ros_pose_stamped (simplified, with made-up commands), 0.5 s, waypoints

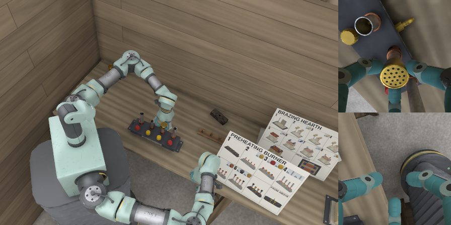R 515 -220 990, -1 0 -100, -100 1 1, 36, tips 0 -26 146, 23 13 146, -23 13 147. L 473 161 974, 0 0 -100, 72 70 0, 33, tips 0 24 147, 22 -12 147, -21 -12 146. Base. Camera 97 -568 2232, 28 51 -81, 93 -35 10
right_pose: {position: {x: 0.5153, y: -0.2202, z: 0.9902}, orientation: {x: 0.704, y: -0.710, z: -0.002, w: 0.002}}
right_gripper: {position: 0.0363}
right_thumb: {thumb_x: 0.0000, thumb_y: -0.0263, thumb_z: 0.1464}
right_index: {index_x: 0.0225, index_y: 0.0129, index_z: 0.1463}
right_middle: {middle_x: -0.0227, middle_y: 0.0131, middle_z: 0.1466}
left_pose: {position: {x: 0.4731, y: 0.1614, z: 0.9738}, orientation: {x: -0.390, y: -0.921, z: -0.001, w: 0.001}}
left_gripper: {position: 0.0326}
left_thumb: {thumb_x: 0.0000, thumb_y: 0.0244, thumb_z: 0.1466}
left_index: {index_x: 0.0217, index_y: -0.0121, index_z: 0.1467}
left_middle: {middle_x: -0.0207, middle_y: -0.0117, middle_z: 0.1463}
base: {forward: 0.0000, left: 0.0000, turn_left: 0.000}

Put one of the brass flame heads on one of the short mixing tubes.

right_pose: {position: {x: 0.5152, y: -0.2202, z: 0.9903}, orientation: {x: 0.704, y: -0.710, z: -0.003, w: 0.002}}
right_gripper: {position: 0.0365}
right_thumb: {thumb_x: 0.0000, thumb_y: -0.0259, thumb_z: 0.1463}
right_index: {index_x: 0.0224, index_y: 0.0127, index_z: 0.1463}
right_middle: {middle_x: -0.0224, middle_y: 0.0130, middle_z: 0.1465}
left_pose: {position: {x: 0.4726, y: 0.1617, z: 0.9734}, orientation: {x: -0.389, y: -0.921, z: -0.002, w: 0.001}}
left_gripper: {position: 0.0417}
left_thumb: {thumb_x: 0.0000, thumb_y: 0.0293, thumb_z: 0.1467}
left_index: {index_x: 0.0262, index_y: -0.0146, index_z: 0.1468}
left_middle: {middle_x: -0.0250, middle_y: -0.0143, middle_z: 0.1465}
base: {forward: 0.0000, left: 0.0001, turn_left: -0.001}
